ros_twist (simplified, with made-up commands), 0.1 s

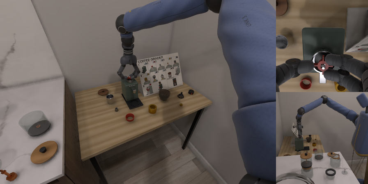R 869 -191 194, 0 1 -100, 7 -100 -1, 18, tips 0 -26 159, 15 15 160, -15 14 160. Base. Head -17 37. Camera 140 -31 634, 76 -23 -61, -30 -96 0

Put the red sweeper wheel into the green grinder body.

twist: {linear: {x: 0.000, y: 0.000, z: 0.000}, angular: {x: 0.00, y: 0.00, z: 0.00}}
gripper: {position: 0.021}
thumb: {thumb_x: 0.000, thumb_y: -0.012, thumb_z: -0.001}
index: {index_x: 0.000, index_y: 0.011, index_z: 0.000}
middle: {middle_x: 0.000, middle_y: 0.010, middle_z: 0.001}
cmd_vel: {linear: {x: 0.000, y: 0.000}, angular: {z: 0.00}}
head: {pan: 0.00, tilt: 0.00}
